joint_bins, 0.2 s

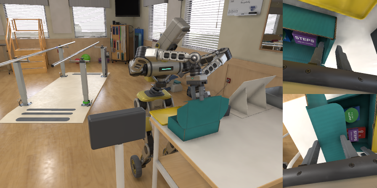R joints 121 10 -113 66 113 -77 -43, 565 -46 1028, 27 2 -96, -96 -6 -27, 51. L joints 117 27 -124 117 72 -62 99, 462 100 881, 47 3 -88, -7 100 0, 30. Torso joints 328. Base. Camera 1340 -657 1399, -88 33 -35, 35 94 1

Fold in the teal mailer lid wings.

142 144 128 146 124 131 130 139 148 140 131 150 126 118 134 103 126 128 128 128
